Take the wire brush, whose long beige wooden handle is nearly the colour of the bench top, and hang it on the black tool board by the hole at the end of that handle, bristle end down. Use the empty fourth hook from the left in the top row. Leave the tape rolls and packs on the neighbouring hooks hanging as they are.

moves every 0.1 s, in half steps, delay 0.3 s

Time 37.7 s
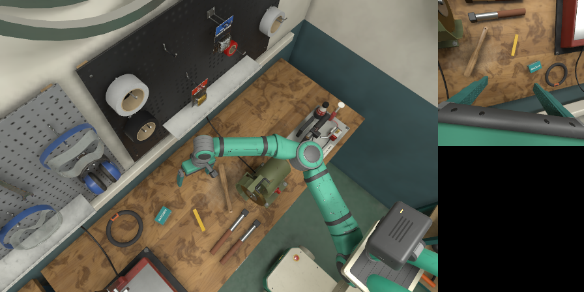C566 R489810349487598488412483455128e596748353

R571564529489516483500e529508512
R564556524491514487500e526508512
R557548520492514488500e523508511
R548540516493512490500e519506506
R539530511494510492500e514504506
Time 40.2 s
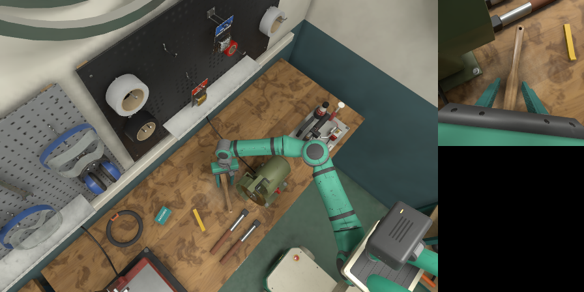C566 R523863357506595471402500480060e609764360

R498500501500500500460
R499500498500500500460
R500500500500500500461
R500500500
hold
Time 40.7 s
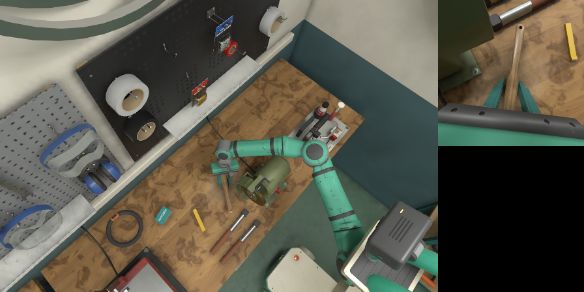C566 R523864356506595471402500480029e609764360

hold
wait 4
R500494500
R497486499
R489470496
R483456493e487472493
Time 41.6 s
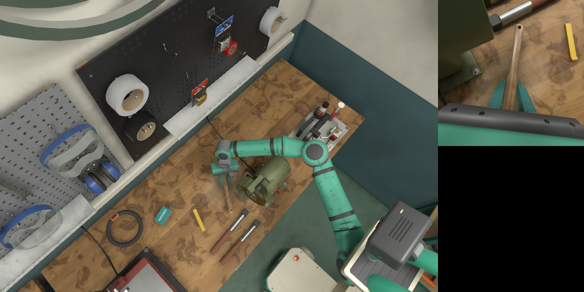C566 R523863356506595471402500480030e609764360

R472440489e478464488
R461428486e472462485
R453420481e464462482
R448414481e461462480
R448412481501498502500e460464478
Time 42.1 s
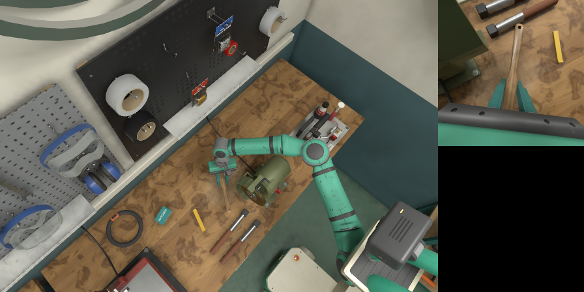C566 R517851354506595471402500480030e605757358

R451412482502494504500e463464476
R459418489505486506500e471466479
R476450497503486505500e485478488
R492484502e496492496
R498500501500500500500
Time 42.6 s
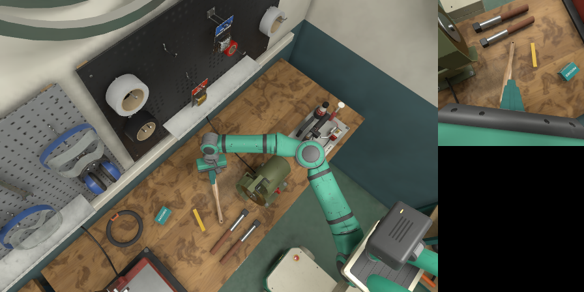C566 R504828350505596473403498475000e595747352

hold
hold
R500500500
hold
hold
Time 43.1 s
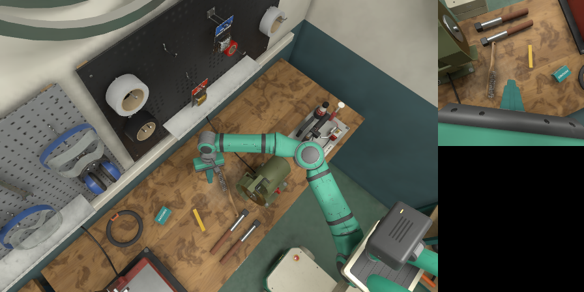C566 R503825350505596474404497473000e595745351

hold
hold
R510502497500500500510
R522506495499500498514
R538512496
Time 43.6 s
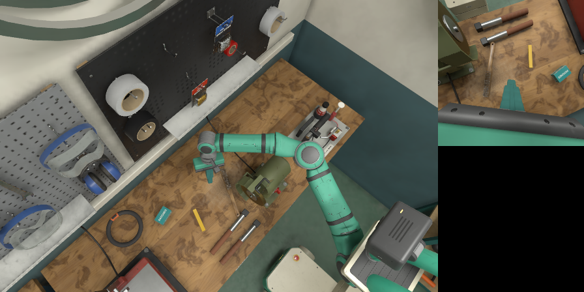C566 R503825350504596474404497473000e595745351

R550520497496498497516
R560528508495498498500
R556538519494498496516e540514518
R548546537496498496500e525524514
R531550549496498496510e508536512
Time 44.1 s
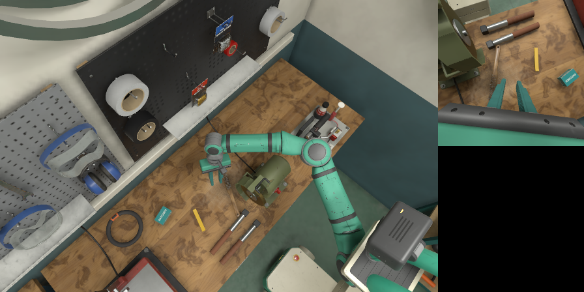C566 R514830349506596472404498472030e604746355

R520546557496498496500e496542509
R511538553496498497503e487536505
R509528540
R512516528
R510508515
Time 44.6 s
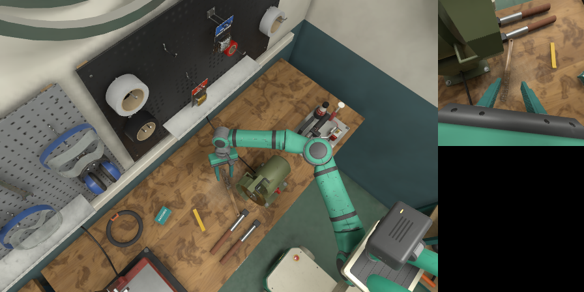C566 R522842362510594467404500471059e606755358

R506502508
R501500502499500498500
hold
hold
hold
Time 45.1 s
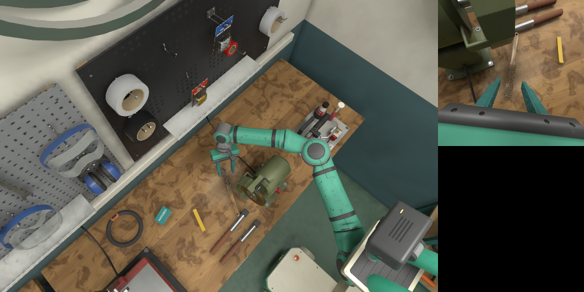C566 R524844366510594467404500471059e606757359

hold
R501508497
R503520492500500500496
R504538487
R505550484500500500495
R506556481e504520504
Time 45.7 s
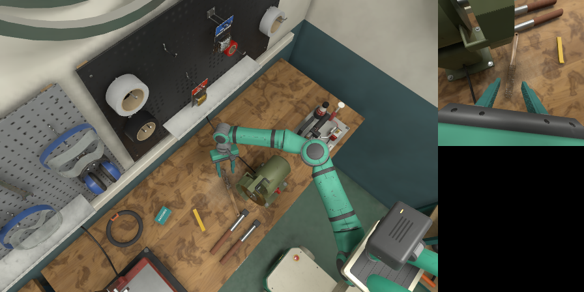C566 R524846365510594467404500471059e606758359

R504554480
R504546482
R504538487
R503526492
R501520493
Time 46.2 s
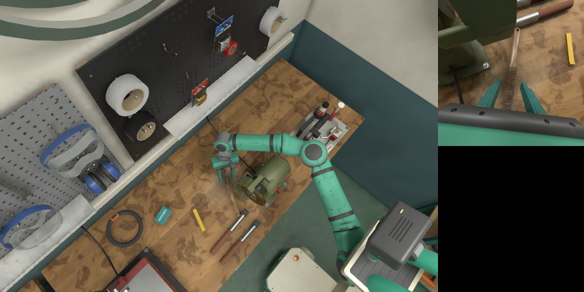C566 R525860360511594467404500470054e607764360

R502512495
R501506497
hold
hold
R500500500501500502460
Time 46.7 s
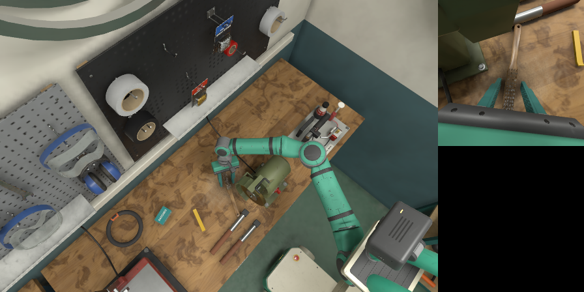C566 R526864358511594467404500470054e608767360

R500500500501500502460
R498500501500500500463
R498500501
hold
hold
hold
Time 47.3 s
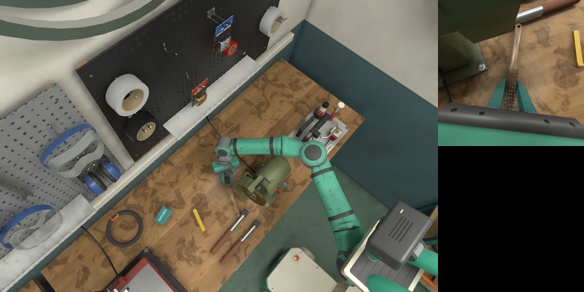C566 R526864359510594467404500470030e608767360

hold
R499496503
R498490505
R496480511501500502500e496484497
R494470514
R489454519504504507500
R485444523505508511500
R485436528511510517500
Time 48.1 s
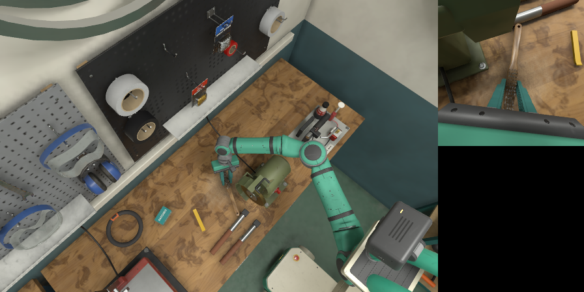C566 R525862360510594468404499470030e608764360

R482432527511512521500e553448502
R486424530514516527500e564442502
R487418531514516527500e569444499
R491412536514516527500e570446496
R494406537513514525500e565448492
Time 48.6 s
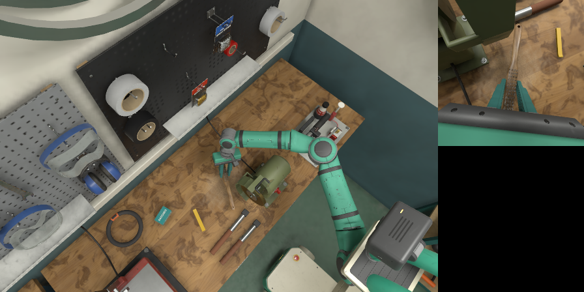C566 R521846367493597475403488478030e619753361

R498402537512514523500e564466494
R502400535511512521500e561482496
R507400537509510518500e555494499
R511400535507506514500e548498498
R516402532508502512500
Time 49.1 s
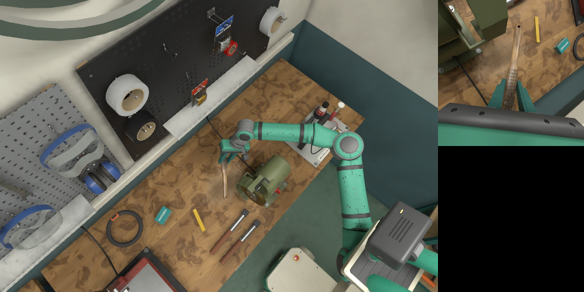C566 R519821376468594490406467489030e637742359

R518402531512496510500e533490495
R522404529515484508500e528500497
R525410528517472507500e523498497
R526412525522462504500e517488494
R528416524526454503500e510484493
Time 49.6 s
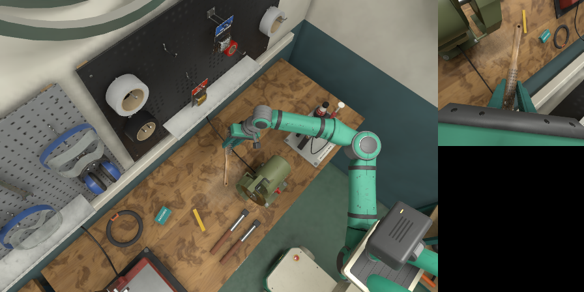C566 R523794385457590499411457486030e647740359

R529420521530448501500e506484495
R530424520531446500500e505484493
R530428520533446499500e505482493
R530430520533448499500e502496499
R530432520535452498500e501506502
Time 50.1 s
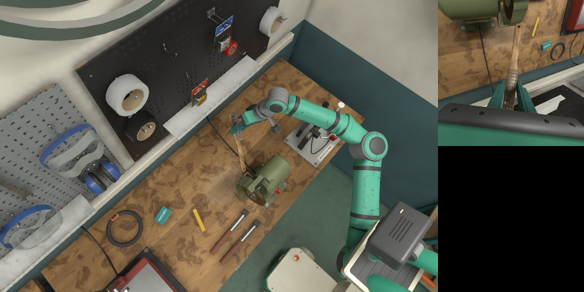C566 R531772392454589501427463443030e650736357

R530436520537454497500
R531438518540458495500
R530440519541460497500
R530442519543462496500e521492494
R530444519542464494500e519502497
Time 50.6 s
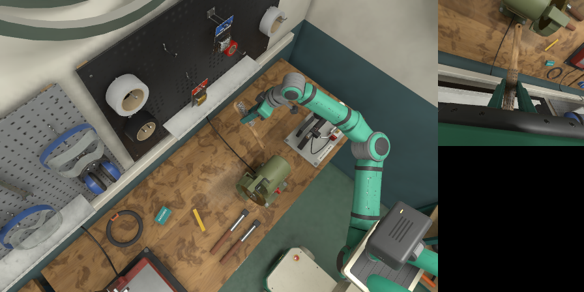C566 R539753397453588509462489408030e652734356

R530444519543464492500
R531448518542464490500
R530448516544464489500
R531448518545464486500
R530448516543464483500e526480485
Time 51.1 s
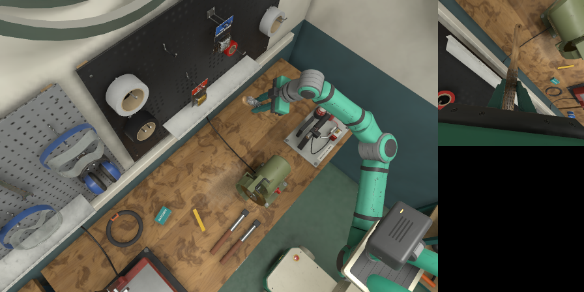C566 R547738402452583526496528404030e657733354

R530450516542464481500e516492492
R530452516542464481500e512508501
R530454514541464479500
R530454514542464477500
R530456514541464475500
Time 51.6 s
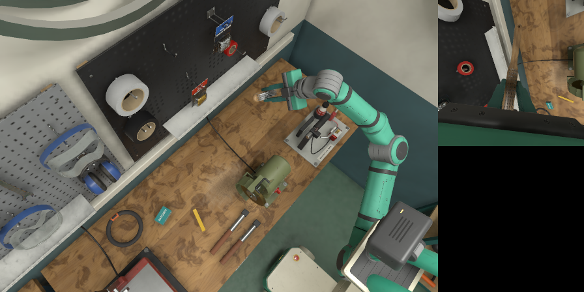C566 R556725407451576542532561427030e663731352

R530460514541466475500
R527460513540466473500e524488486
R525462514539464471500e522486487
R524464512540464469500e518494491
R522468513540464469500e505516506
